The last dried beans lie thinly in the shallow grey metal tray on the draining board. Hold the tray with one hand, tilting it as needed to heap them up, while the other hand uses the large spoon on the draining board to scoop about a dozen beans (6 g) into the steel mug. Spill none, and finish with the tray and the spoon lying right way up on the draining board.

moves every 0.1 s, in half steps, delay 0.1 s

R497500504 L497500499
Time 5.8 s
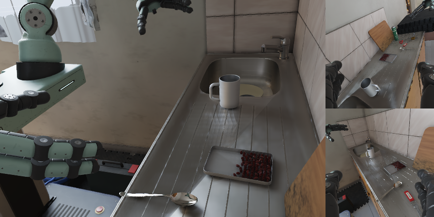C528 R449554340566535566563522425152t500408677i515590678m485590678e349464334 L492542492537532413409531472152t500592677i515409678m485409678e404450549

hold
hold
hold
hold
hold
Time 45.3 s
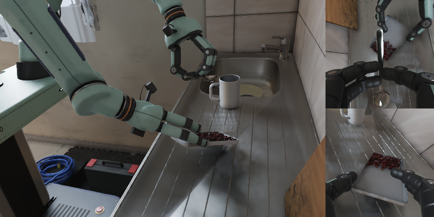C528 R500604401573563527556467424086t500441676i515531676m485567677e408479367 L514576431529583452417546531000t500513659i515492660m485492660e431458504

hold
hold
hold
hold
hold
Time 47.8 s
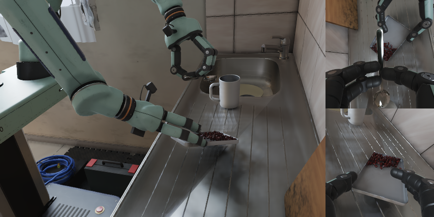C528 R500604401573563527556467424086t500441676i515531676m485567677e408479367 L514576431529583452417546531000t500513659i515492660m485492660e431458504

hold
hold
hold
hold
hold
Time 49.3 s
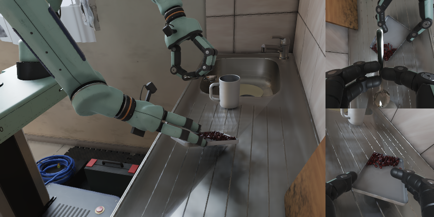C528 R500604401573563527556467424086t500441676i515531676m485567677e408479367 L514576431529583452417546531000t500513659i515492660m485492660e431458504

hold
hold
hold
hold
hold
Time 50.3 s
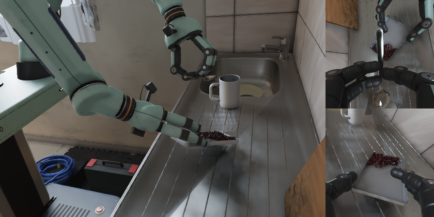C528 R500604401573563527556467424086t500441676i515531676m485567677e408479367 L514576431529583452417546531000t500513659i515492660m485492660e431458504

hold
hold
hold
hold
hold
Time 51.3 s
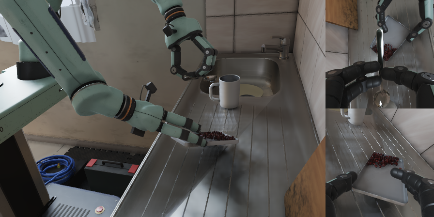C528 R500604401573563527556467424086t500441676i515531676m485567677e408479367 L514576431529583452417546531000t500513659i515492660m485492660e431458504

hold
hold
hold
hold
hold
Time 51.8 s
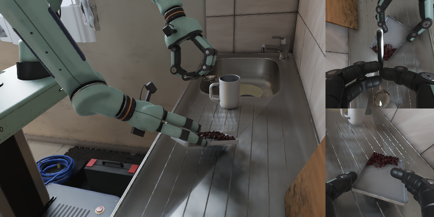C528 R500604401573563527556467424086t500441676i515531676m485567677e408479367 L514576431529583452417546531000t500513659i515492660m485492660e431458504

hold
hold
hold
hold
hold
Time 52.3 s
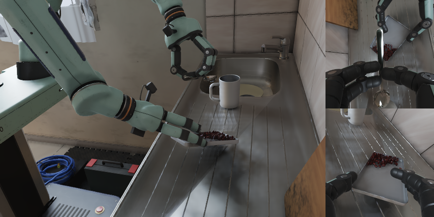C528 R500604401573563527556467424086t500441676i515531676m485567677e408479367 L514576431529583452417546531000t500513659i515492660m485492660e431458504

hold
hold
hold
hold
hold
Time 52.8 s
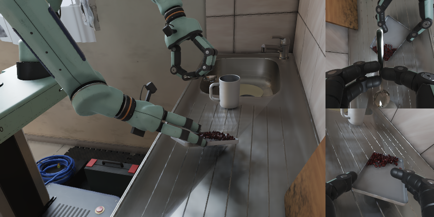C528 R500604401573563527556467424086t500441676i515531676m485567677e408479367 L514576431529583452417546531000t500513659i515492660m485492660e431458504

hold
hold
hold
hold
hold
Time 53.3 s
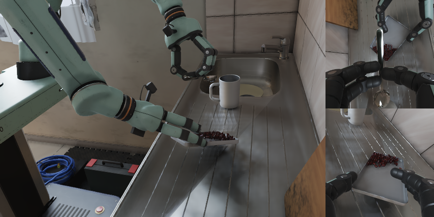C528 R500604401573563527556467424086t500441676i515531676m485567677e408479367 L514576431529583452417546531000t500513659i515492660m485492660e431458504

hold
hold
hold
hold
hold
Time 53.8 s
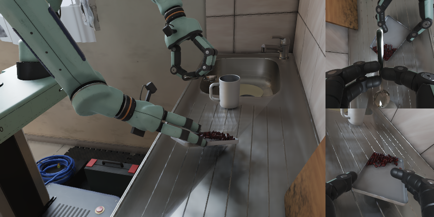C528 R500604401573563527556467424086t500441676i515531676m485567677e408479367 L514576431529583452417546531000t500513659i515492660m485492660e431458504

hold
hold
hold
hold
hold
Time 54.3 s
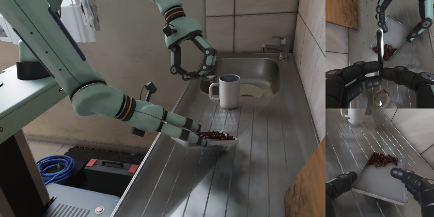C528 R500604401573563527556467424086t500441676i515531676m485567677e408479367 L514576431529583452417546531000t500513659i515492660m485492660e431458504

hold
hold
hold
hold
hold
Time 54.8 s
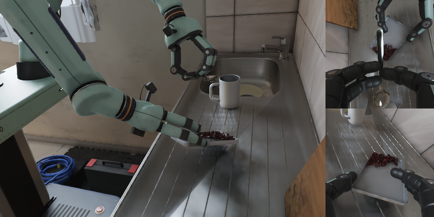C528 R500604401573563527556467424086t500441676i515531676m485567677e408479367 L514576431529583452417546531000t500513659i515492660m485492660e431458504

hold
hold
hold
hold
hold
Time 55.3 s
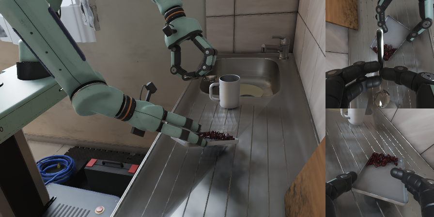C528 R500604401573563527556467424086t500441676i515531676m485567677e408479367 L514576431529583452417546531000t500513659i515492660m485492660e431458504

hold
hold
hold
hold
hold
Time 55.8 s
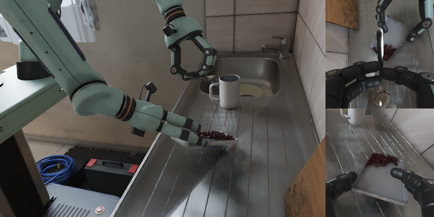C528 R500604401573563527556467424086t500441676i515531676m485567677e408479367 L514576431529583452417546531000t500513659i515492660m485492660e431458504

hold
R495502503502500499500
R496504502504500498500
R496506502506500499500
R496510502511502499500
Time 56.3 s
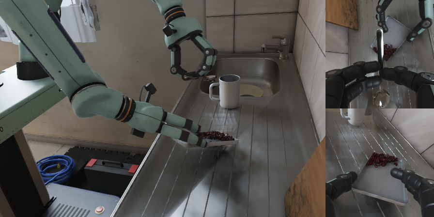C528 R500604401574562528555468423086t500441676i515531676m485567677e408479366 L514576431529583452417546531000t500513659i515492660m485492660e431458504

R496512500516502497500 L497502495500498500500
R495514498520504495500 L498504487501496502500
R495516498522504494500 L500506473500494504500
R496518500522504496500e507576437 L500506460500492504500
R496518500522504496500e502576435 L503510447501490506500
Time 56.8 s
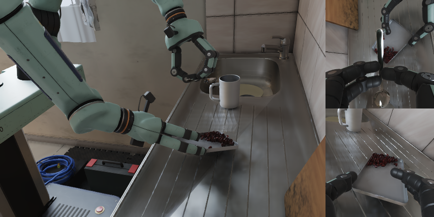C528 R500608400576555534552480417086t500441676i515531676m485567677e408487357 L514577427528584453415544528000t500513659i515492660m485492660e432458500

R495516498522504494500 L503512434500488509500
R495516498522502494500 L504514427501486511500
R496516500520502495500 L506514426501484511500
R496512500516502497500 L506514426502484508500
R495510503514502497500 L504514427502484508500
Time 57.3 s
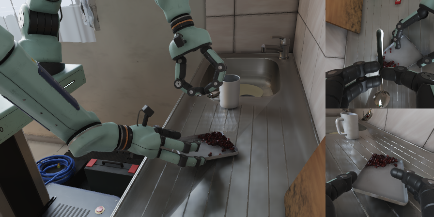C528 R499611399579546541548494413086t500441676i515531676m485567677e406500343 L517581409526586457408536517000t500513659i515492660m485492660e431464480

R495506503510502497500 L504514427500484509500
R495506503508502498500 L506514426500484509500
L505516428498484510500
R497502504 L504516431498486510500
L506520439495486509500
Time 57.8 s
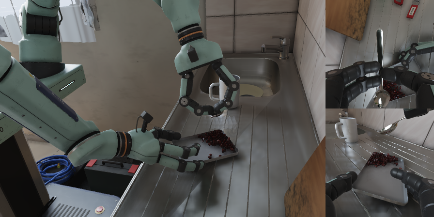C528 R499613399580542543547500412086t500441676i515531676m485567677e406506339 L519585389523589460404526504000t500513659i515492660m485492660e430474459

L506524448491484509500
L503530461486484509500
L504532471484486508500
L505530482483488506500
L502528490483490506500
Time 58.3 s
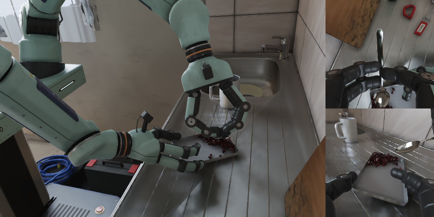C528 R499613399580542542547500412086t500441676i515531676m485567677e406506339 L521593377520587454402516488000t500513659i515492660m485492660e434487452

L500518496487492502500
L500512500492496502500
L498504501496498500500
hold
hold
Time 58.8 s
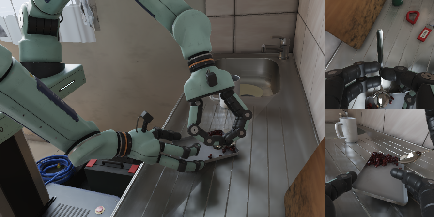C528 R499613399580542542547500412086t500441676i515531676m485567677e406506339 L522596375520584450402514483000t500513659i515492660m485492660e437488454

hold
hold
hold
hold
hold
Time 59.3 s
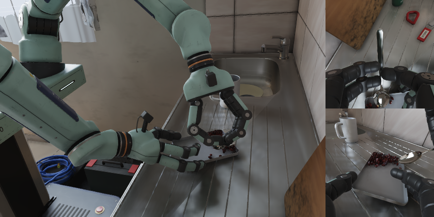C528 R499613399580542542547500412086t500441676i515531676m485567677e406506339 L521596375520584450402514483000t500513659i515492660m485492660e437488454

hold
hold
hold
hold
hold
